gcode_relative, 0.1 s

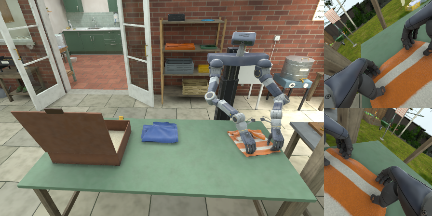R 711 -47 823, 0 16 -99, 95 32 6, 41, tips 15 19 124, 21 75 126, 4 75 125, -12 76 121, -28 78 110. L 680 113 822, 6 -14 -99, -100 -1 -6, 42, tips 15 -19 124, 21 -75 125, 4 -75 125, -13 -76 122, -27 -78 110. Base. Camera 1671 -611 1744, -85 -5 -52, -5 100 -2

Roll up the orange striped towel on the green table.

T1 G91 G1 X2.8 Y0.7 Z0.0 A0.0 B0.0 C0.0 S45.1
T1 M100 (thumb) 0.4 -1.6 0.0
T1 M100 (index) 0.0 2.3 0.0
T1 M100 (middle) 0.0 1.5 0.0
T1 M100 (ring) 0.0 1.4 0.0
T1 M100 (little) 0.9 2.3 0.0
T2 G91 G1 X2.7 Y0.6 Z0.2 A0.0 B0.0 C0.0 S39.9
T2 M100 (thumb) -0.1 -1.3 0.0
T2 M100 (middle) 0.0 1.1 0.0
T2 M100 (ring) 0.0 2.1 0.0
T2 M100 (little) -0.1 1.7 0.0
